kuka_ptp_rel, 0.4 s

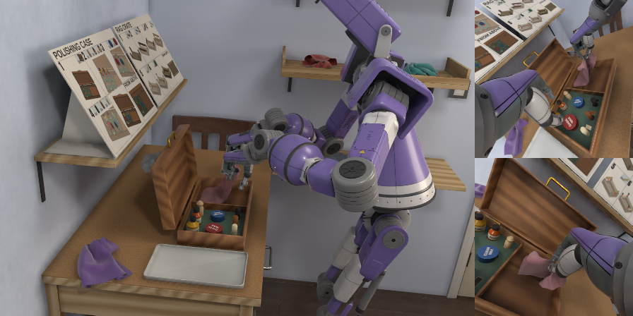R joints 26 17 -35 119 -6 -81 37, 455 -67 160, 21 1 -98, 98 5 21, 0, tips 15 40 123, 16 55 124, 7 45 63, -10 43 56. L joints 38 68 -42 127 55 -46 16, 406 176 213, 14 -11 -98, -77 61 -18, 24, tips 15 -19 124, 15 -74 125, 6 -43 74, -10 -40 66. Torso joints 523. Base. Camera 238 1416 826, 12 -91 -39, -99 -15 5

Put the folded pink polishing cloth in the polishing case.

R: PTP_REL {A1 -4.16, A2 0.94, A3 -0.44, A4 3.24, A5 -0.23, A6 -2.09, A7 0.58}
L: GRIP(24.0)
